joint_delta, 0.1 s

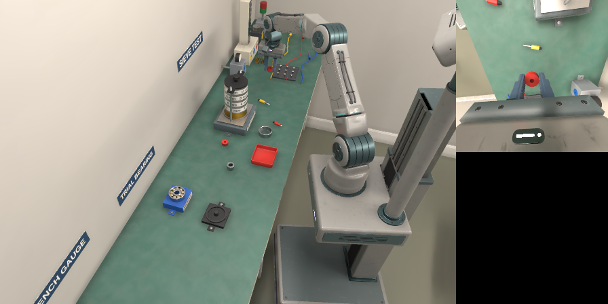R joints 72 42 13 70 -10 68 -132, 323 -562 977, 0 -1 -100, 96 -29 1, 26. Torso joints 482. Base. Camera 430 909 1927, 4 -70 -71, -100 -5 -1

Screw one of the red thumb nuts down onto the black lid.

R478469537489485547416474 B500500500
